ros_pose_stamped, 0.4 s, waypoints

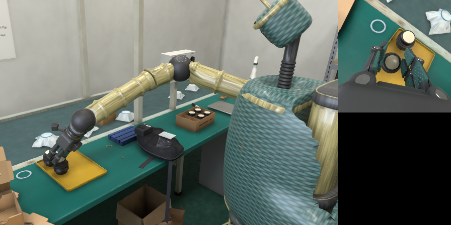R 678 518 847, 56 26 -79, 43 -90 0, 42. Base. Camera -348 876 1462, 67 -63 -38, -67 -74 4
pose: {position: {x: 0.6782, y: 0.5182, z: 0.8465}, orientation: {x: -0.922, y: -0.209, z: -0.317, w: 0.069}}
gripper: {position: 0.0422}
base: {forward: 0.0000, left: 0.0000, turn_left: 0.000}

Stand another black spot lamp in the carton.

pose: {position: {x: 0.6771, y: 0.5045, z: 0.9182}, orientation: {x: -0.924, y: -0.203, z: -0.318, w: 0.068}}
gripper: {position: 0.0323}
base: {forward: -0.0001, left: 0.0001, turn_left: 0.000}
